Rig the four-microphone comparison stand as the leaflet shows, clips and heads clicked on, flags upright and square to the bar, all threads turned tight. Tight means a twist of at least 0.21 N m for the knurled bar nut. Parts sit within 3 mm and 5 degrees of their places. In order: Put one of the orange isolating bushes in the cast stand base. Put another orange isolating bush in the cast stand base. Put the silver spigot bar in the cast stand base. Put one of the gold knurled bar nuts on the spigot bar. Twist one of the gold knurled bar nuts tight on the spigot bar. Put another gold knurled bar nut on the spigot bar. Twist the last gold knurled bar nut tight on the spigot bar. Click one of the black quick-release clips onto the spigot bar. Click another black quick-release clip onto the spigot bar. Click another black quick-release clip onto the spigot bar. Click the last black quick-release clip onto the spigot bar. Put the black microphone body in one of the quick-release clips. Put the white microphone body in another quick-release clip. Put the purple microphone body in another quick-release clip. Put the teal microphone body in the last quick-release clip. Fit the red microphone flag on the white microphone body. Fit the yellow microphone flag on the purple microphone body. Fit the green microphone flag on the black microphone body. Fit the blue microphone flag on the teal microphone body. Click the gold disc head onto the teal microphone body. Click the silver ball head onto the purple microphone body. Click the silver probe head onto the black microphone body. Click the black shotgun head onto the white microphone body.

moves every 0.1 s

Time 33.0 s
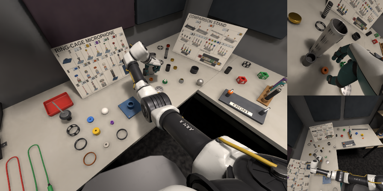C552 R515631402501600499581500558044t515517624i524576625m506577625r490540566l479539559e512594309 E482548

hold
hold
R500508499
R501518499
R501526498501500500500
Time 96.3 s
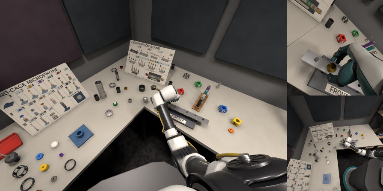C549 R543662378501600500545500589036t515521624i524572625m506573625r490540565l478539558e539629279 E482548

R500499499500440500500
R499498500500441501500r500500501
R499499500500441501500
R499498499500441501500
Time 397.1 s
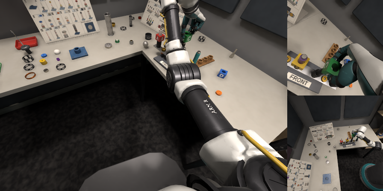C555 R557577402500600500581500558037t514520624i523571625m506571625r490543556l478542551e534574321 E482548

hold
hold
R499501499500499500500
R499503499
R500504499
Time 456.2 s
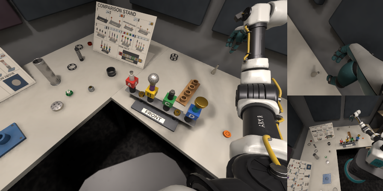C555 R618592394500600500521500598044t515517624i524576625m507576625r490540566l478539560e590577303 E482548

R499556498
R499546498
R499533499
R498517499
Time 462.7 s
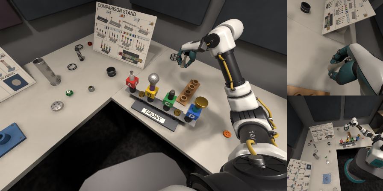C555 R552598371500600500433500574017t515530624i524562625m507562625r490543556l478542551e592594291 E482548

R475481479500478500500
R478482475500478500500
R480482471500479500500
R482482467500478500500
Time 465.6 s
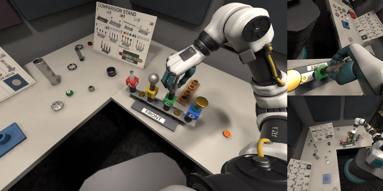C555 R529581318498600498404498471017t515530624i524562625m507562625r490543556l478542551e604577290 E482548

R500504499
R499504499
R498504499
R498504499
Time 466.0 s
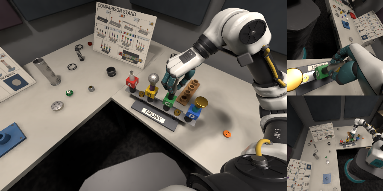C555 R529583318498600498404497471017t515530624i524562625m506562625r490543556l478542551e605577288 E482548

R499505499
R499507499
R499510499
R499512500
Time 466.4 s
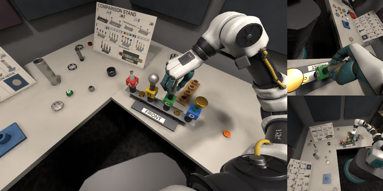C555 R529585318497600498404497471017t515530624i523562625m506562624r490543556l478542551e606577288 E482548

R499513500
R499510500
hold
hold
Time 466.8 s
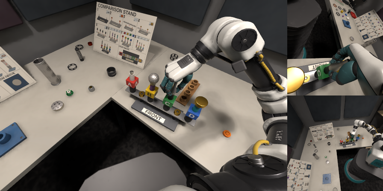C555 R529587318497600498404497471017t516530624i523562625m506562623r490543556l478542551e606577286 E482548

hold
R499503500
R499501500
R499500500
R499499500
R499497500
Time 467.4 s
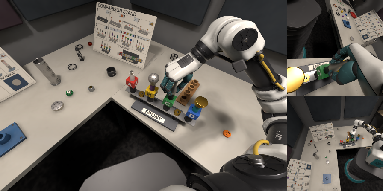C555 R529587318498600498404497471017t516530624i523562625m506562624r490543556l478542551e606577286 E482548

R499495499
R499495499
hold
R499499499
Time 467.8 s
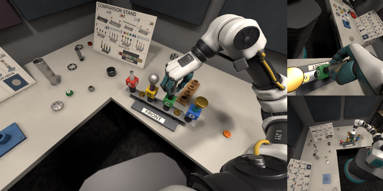C555 R529586318498600498404497471017t516530624i523562625m506562624r490543556l478542551e606577287 E482548

R499501499
R499501499
R499500499
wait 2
Rt501513496i499494498m500495498
Rt500499500i500499500m500499500
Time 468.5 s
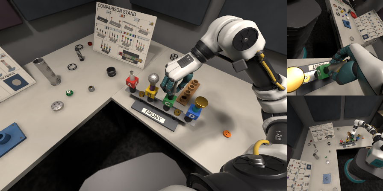C555 R529587318498600498404497471018t516530624i524562625m507562624r490543556l478542551e606577286 E482548

Rt500498500i500502500m500502500
Rt500496500i500504500m500504500
Rt500491500i500511500m500512500r500499502l500499501
Rt500489500i500513500m500514501r500497503l500500503
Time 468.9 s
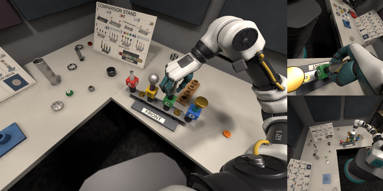C555 R529587318498600498404497471032t515523624i524569625m507570624r490542557l478541552e606577286 E482548

Rt500492500i500510500m500510501r500499505l500499503
Rm500504501r500499503l501498506
Rr500501505
Rr500499505l500500503
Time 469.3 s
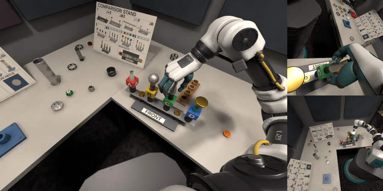C555 R529587318498600498404497471045t515517624i524577625m507577625r490541562l479539558e606577286 E482548

Rr500499505l500500502
hold
R499491499
R499479499
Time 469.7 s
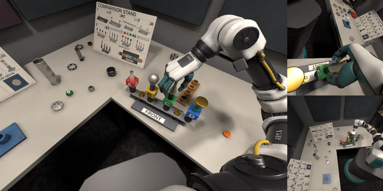C555 R529585318498600498404497471045t515517624i524577625m507577625r490540566l478540559e606577287 E482548

R498468500l501499501
R498462500
R499460501
R500460504500502501500
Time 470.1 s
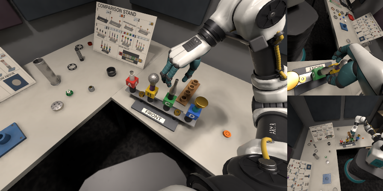C555 R529572319498600498404497471045t515517624i524577625m507577625r490540566l479539560e601577294 E482548

R502463514502506504500
R506465529503512507500
R509467542505516509500
R509468548505518510500
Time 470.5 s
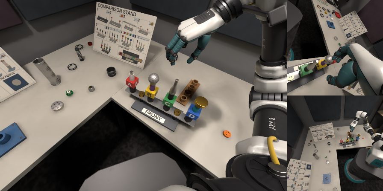C555 R531559331488599503402489486045t515517624i524577625m507577625r490540566l479539560e597573299 E482548

R508469548506519510500
R508469548507519510500
R509469547509519509500
R509469547509519508500
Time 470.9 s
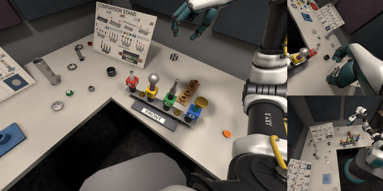C555 R535547350478596516403476509045t515517624i524577625m507577625r490540566l479539560e593571304 E482548

R509469547510519508500
R508469547510519507500
R508468547511519507500
R507468547511519506500
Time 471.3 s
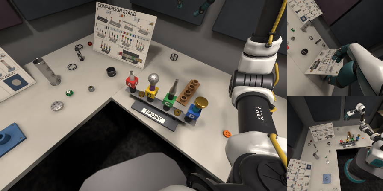C555 R538536369475591533411465528045t515517624i524577625m507577625r490540566l479539560e584569311 E482548

R507469547511519505500
R507469547512519505500
R506470547512520505500
R505470547511520504500
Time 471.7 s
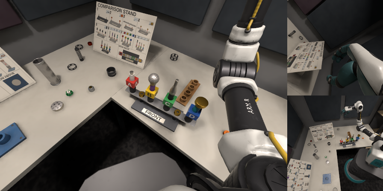C555 R541525388479583551423454544045t515517624i524577625m507577625r490540566l479539560e571566318 E482548

R502472546509520504500
R500473544508520504500
R498476542506520505500
R497477540505519506500
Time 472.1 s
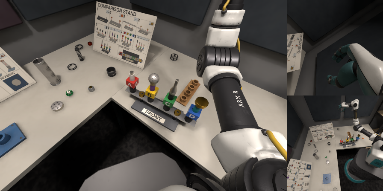C555 R542515406488578561439445557045t515517624i524577625m507577625r490540566l479539560e556558323 E482548

R494480539504519507500
R491483537503519507500
R484490532499517507500
R475500525494514506500
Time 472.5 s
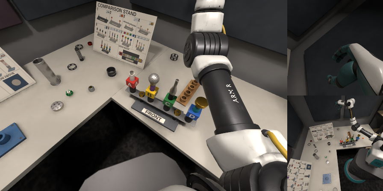C555 R539511420494577563459440569045t515517624i524577625m507577625r490540566l479539560e543550325 E482548

R469510515490510504500
R467519503487505501500
R468524493485500499500
R469527487484497498500
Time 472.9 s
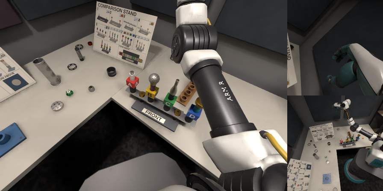C555 R527519421496587548464453581045t515517624i524577625m507577625r490540566l479539560e533545325 E482548

R472525485486496498500
R476522486487496498500
R482515490491497499500
hold
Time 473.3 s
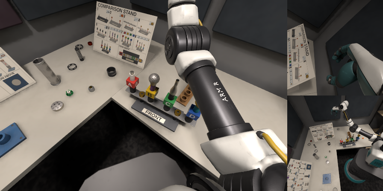C555 R519527416496594535459467585045t515517624i524577625m507577625r490540566l479539560e528545324 E482548

hold
R500498498
hold
B501500501
